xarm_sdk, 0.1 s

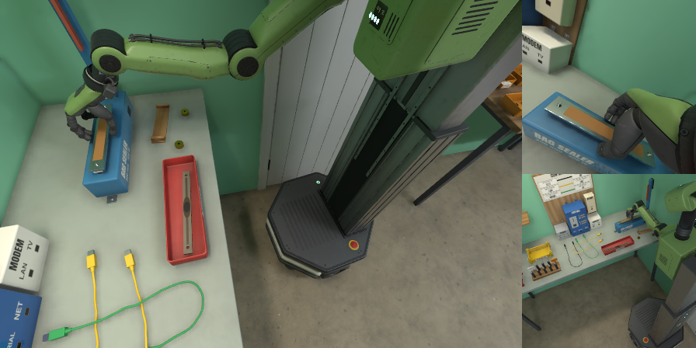R 723 -188 915, 1 6 -100, 99 -17 0, 44, tips 15 17 124, 24 76 126, 7 76 125, -10 39 65. Base. Camera 506 366 1419, -22 -50 -84, -94 35 4
arm.set_servo_cartesian([722.8, -188.4, 915.0, 179.9, -3.5, 80.3])
arm.set_gripper_position(392)
arm.move_thumb(14.6, 17.0, 124.2)
arm.move_index(23.9, 76.4, 125.6)
arm.move_middle(6.6, 76.2, 125.4)
arm.move_ring(-9.9, 39.4, 64.8)
base.move(0.0, 0.0, 0.0)

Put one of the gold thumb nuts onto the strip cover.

arm.set_servo_cartesian([722.9, -188.5, 924.2, 179.9, -3.5, 80.3])
arm.move_thumb(14.8, 17.1, 124.3)
arm.move_index(23.9, 76.9, 125.6)
arm.move_middle(6.6, 76.3, 125.4)
arm.move_ring(-9.9, 39.7, 65.5)
